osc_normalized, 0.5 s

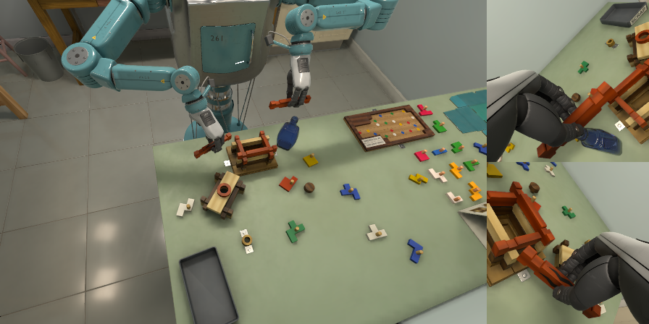R 491 -135 117, 0 0 -100, 92 39 0, 9, tips 15 34 124, 23 58 125, 6 58 125. L 457 128 232, 0 0 -100, -100 1 0, 9, tips 16 -34 125, 24 -58 125, 7 -57 126. Base. Camera 942 -229 761, -48 23 -85, 28 95 10

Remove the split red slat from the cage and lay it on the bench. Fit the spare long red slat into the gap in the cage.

[0.035, -0.265, -0.327, 0.001, -0.002, 0.170, 1.00, 0.000, 0.000, 0.000, 0.000, 0.000, 0.000, 0.000, 0.000, 0.000, 0.078, -0.584, -0.361, -0.004, 0.001, 0.025, 1.00, 0.000, 0.000, 0.000, 0.001, -0.004, 0.009, 0.000, 0.000, 0.000, 0.000, 0.000, 0.000]
